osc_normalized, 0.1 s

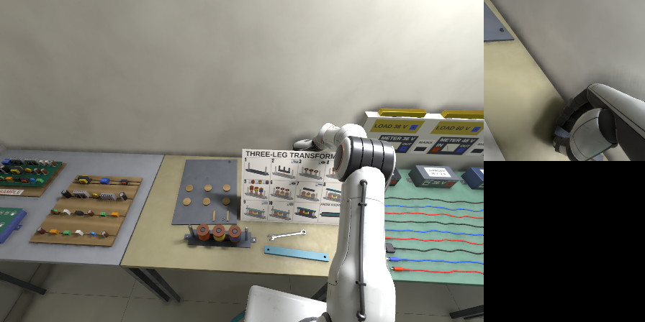R 809 48 24, -13 -8 -99, 84 52 -15, 18, tips 22 47 177, 33 88 178, 9 86 178, -14 57 94, -31 55 85. Base. Camera 21 174 859, 67 15 -73, 22 -98 0

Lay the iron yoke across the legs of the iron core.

[0.000, 0.000, 0.000, 0.000, 0.000, 0.000, 0.99, 0.003, 0.039, -0.012, -0.003, -0.018, -0.006, -0.002, -0.019, -0.009, 0.000, 0.000, -0.013, 0.002, 0.003, -0.012, 0.000, 0.000, 0.000]
